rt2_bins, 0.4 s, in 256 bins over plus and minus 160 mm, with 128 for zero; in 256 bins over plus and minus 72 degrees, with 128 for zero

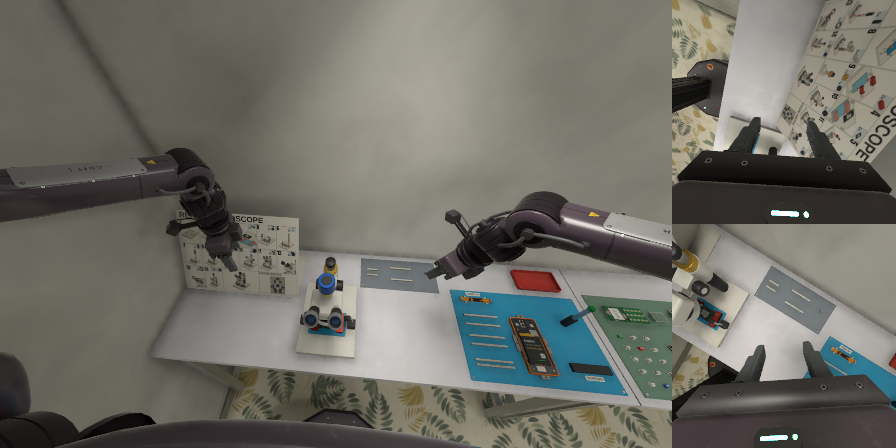R 498 -233 286, 27 18 -95, 59 -81 2, 54. L 493 319 283, 1 0 -100, 96 27 1, 66. Base. Head 5 48. Camera 136 7 836, 67 6 -74, 9 -100 0

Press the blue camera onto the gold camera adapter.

0 128 128 128 128 128 128 131 128 127 128 128 128 128 102 128 128 128 128 128
